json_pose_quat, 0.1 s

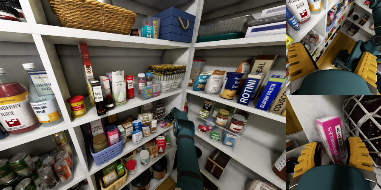R 604 -684 35, 48 2 -88, 88 -3 48, 53. L 393 276 534, 31 -70 -64, -90 -44 5, 87. Camera 86 -52 659, 76 -52 -38, -57 -82 0
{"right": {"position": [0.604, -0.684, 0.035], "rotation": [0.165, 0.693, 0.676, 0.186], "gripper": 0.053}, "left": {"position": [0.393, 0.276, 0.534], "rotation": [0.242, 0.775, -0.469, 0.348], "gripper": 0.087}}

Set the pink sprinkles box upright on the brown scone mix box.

{"right": {"position": [0.604, -0.683, 0.034], "rotation": [0.134, 0.737, 0.635, 0.186], "gripper": 0.052}}
